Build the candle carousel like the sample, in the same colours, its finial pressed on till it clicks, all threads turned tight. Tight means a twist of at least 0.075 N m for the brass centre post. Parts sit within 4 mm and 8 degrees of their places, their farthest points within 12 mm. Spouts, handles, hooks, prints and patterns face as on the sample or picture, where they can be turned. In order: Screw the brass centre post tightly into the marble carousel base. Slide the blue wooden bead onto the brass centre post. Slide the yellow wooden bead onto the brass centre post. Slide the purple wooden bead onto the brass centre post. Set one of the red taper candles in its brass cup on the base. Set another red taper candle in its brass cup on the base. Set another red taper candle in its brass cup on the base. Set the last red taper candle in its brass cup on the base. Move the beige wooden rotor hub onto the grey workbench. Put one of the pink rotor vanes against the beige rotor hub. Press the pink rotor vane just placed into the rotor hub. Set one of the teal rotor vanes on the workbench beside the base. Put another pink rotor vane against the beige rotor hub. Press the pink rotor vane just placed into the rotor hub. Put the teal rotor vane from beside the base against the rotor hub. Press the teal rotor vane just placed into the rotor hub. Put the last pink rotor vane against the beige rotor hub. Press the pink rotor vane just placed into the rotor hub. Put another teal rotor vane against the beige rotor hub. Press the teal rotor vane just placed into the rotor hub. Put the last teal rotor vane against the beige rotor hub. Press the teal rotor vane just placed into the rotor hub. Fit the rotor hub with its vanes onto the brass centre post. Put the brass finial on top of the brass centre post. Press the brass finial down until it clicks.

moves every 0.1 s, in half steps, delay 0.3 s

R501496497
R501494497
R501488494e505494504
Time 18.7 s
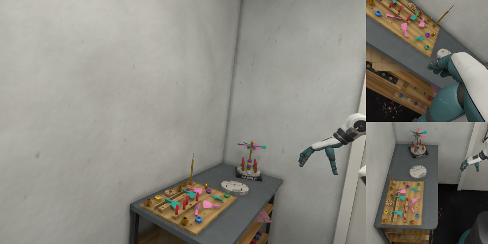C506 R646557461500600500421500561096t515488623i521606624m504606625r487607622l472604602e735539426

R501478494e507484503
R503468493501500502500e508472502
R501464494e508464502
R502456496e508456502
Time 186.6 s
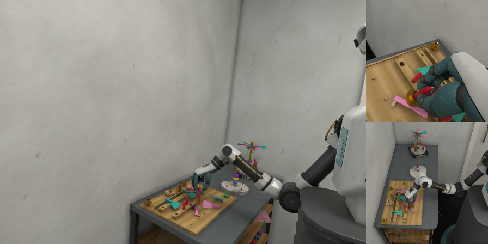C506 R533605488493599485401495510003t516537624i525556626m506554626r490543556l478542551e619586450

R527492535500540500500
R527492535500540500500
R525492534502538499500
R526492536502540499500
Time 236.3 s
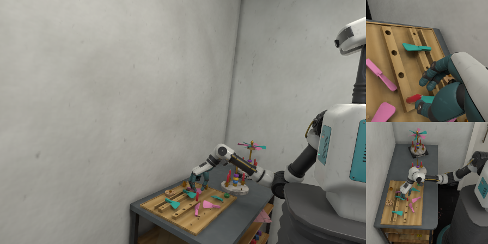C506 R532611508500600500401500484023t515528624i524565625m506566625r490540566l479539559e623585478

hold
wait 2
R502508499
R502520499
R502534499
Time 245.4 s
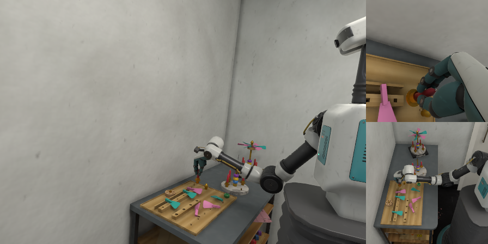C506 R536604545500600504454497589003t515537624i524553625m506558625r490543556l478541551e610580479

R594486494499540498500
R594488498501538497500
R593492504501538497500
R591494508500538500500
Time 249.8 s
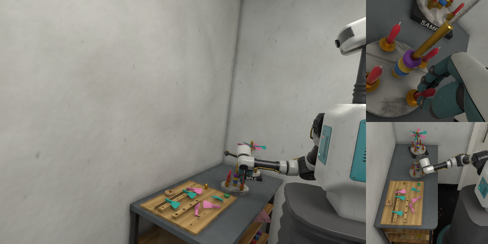C506 R601614557501600501551499586008t514534624i523555624m507560625r490543556l478541551e661569498

Rt501500500r500499503l501499504
Rr500500502l500500503
R499494498r500500502l500500502
R499486498r500500502
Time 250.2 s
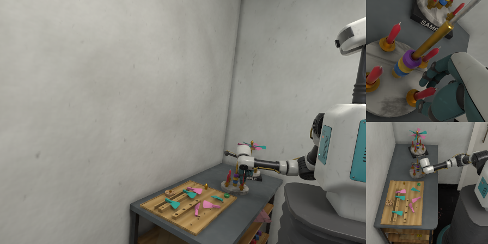C506 R601615557501600501551499586021t514529624i524565625m507565625r490541561l478540556e661569498

R499476496r500500502
R497464488500496500500r500500502l501500501
R492456477500490500500t500494500i500506500m500506500
R483456459500484500500t500482500i500518500m500518500r500499501
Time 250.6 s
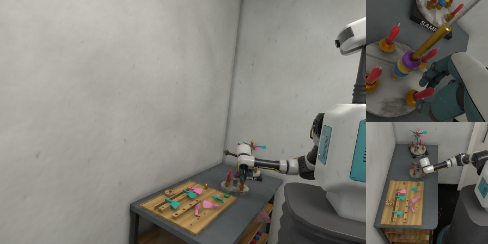C506 R601613557501600501551499586020t515529624i524564625m507564625r490541564l478540558e661568499

R478466440500478500500t500476500i500524500m500524500r500499501l500499501
R474482434500476500500
R475498435500478500500
R479506449500484500500
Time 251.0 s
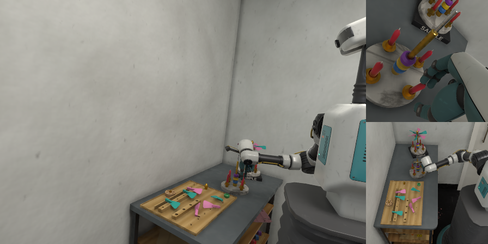C506 R599605551500600501544499590041t515519625i524575626m507575625r490541565l479540559e665563503

R486508468500492500500
R493504486500496500500
hold
hold
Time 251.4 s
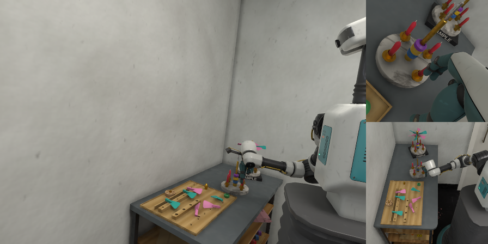C506 R595605539500600502531498595070t515505624i524589626m507589625r490540566l479539560e665571495

hold
hold
R498498497
B500500503
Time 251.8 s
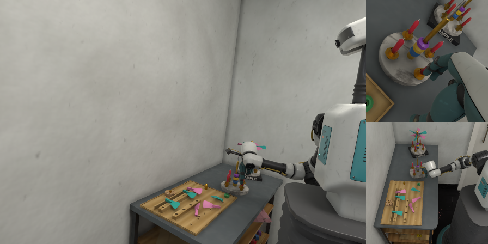C506 R595605538500600501530499595070t515504624i524589626m507589625r490540566l479539560e664573493

B499498513
B498496527
B497494541
B497492553
R497498499 B496491563
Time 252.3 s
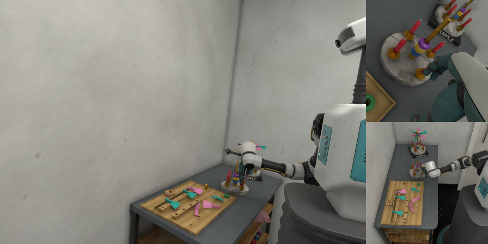C506 R593605538500600501528499596070t515504624i524589626m507589625r490540566l479539560e663573493

B496490570
B495489574
B495489575
B495490572
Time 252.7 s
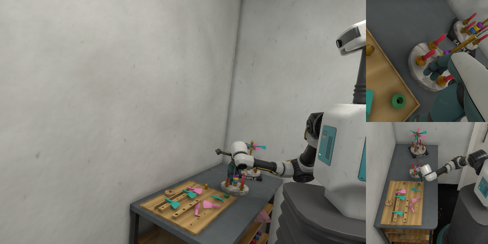C506 R575606534500600501514499599070t515504624i524589626m507589625r490540566l479539560e651573500

B496490569
B496491561
B497493549
B498495538
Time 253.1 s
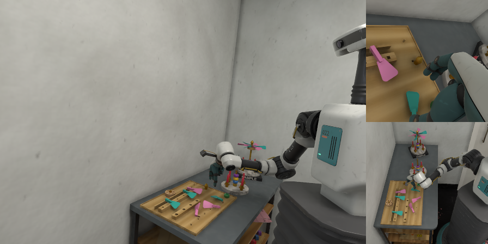C506 R550606523500600501492499600070t515504624i524589626m507589625r490540566l479539560e631573507

B499496525
hold
hold
hold
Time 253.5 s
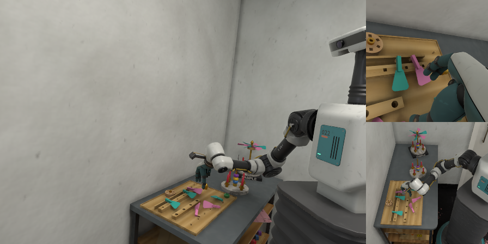C506 R534606513500600501477499597070t515504624i524589626m507589625r490540566l479539560e617573509

hold
hold
hold
R497496495500496500500
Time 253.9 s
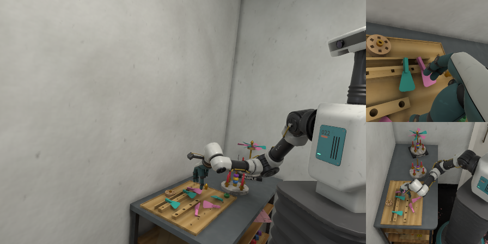C506 R532605511499600501475499597070t515504624i524589626m507589625r490540566l479539560e615573509

R493496490500490500500
R488494486500484500500
R484492482500476500500
R479490478500468500500
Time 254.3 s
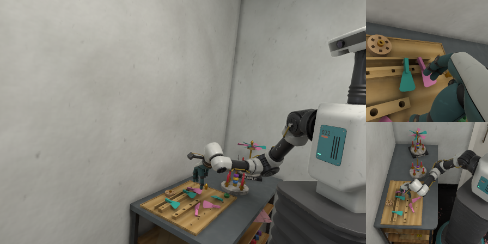C506 R532605511499600501473499596070t515504624i524589626m507589625r490540566l479539560e615573509

R474490479500464500500
R470492479500462500500
R466492481500462500500
R466494484500462500500
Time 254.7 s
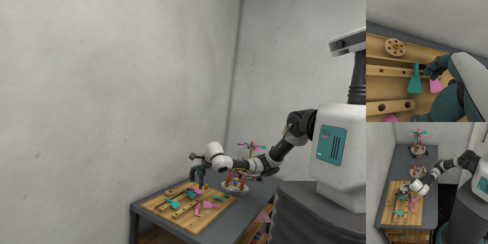C506 R528604507500600501455499589070t515504624i524589626m507589625r490540566l479539560e615573509

R466496489500462500500
R466498491498460501500
R465498497498462501500
R464500500500462500500
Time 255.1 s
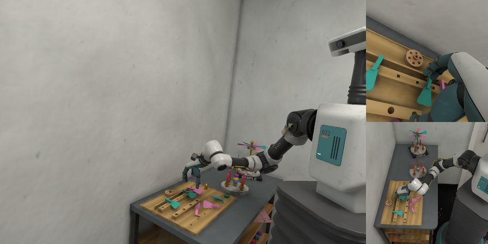C506 R521603504500600501432499573070t515504624i524589626m507589625r490540566l479539560e614570512

R465502501501462502500
R466502506499462503500
R467504507498462501500
R467506512500462500500
